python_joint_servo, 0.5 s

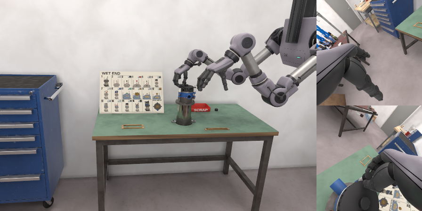R joints 34 12 87 24 -86 -17, 632 -316 286, 0 0 -100, 94 34 0, 19, tips 14 30 124, 22 65 125, 5 64 125, -11 40 59, -27 38 54. L joints 39 3 105 3 -108 1, 589 285 412, 0 0 -100, -100 0 0, 96, tips 15 12 123, 26 -105 124, 5 -106 125, -16 -106 122, -40 -102 103. Torso joints 518. Base. Camera 900 1314 653, -7 -95 -30, -100 6 4
right.servo_j([0.593, 0.210, 1.520, 0.416, -1.502, -0.301])
right.gripper.move(0.019)
right.move_thumb(0.014, 0.030, 0.124)
right.move_index(0.022, 0.065, 0.125)
right.move_middle(0.005, 0.064, 0.125)
right.move_ring(-0.011, 0.040, 0.059)
right.move_little(-0.027, 0.038, 0.054)
left.servo_j([0.684, 0.050, 1.838, 0.053, -1.876, 0.014])
left.gripper.move(0.096)
left.move_thumb(0.015, 0.012, 0.123)
left.move_index(0.026, -0.105, 0.124)
left.move_middle(0.005, -0.106, 0.125)
left.move_ring(-0.016, -0.106, 0.122)
left.move_little(-0.040, -0.102, 0.103)
torso.move(0.518)
base.move(0.000, 0.000, 0.000)

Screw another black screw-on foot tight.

right.servo_j([0.609, -0.044, 1.406, -0.429, -1.495, 0.603])
right.gripper.move(0.004)
right.move_thumb(0.016, 0.040, 0.122)
right.move_index(0.022, 0.059, 0.123)
right.move_middle(0.005, 0.059, 0.123)
right.move_ring(-0.011, 0.041, 0.057)
right.move_little(-0.027, 0.039, 0.051)
left.servo_j([0.684, 0.049, 1.837, 0.052, -1.875, 0.014])
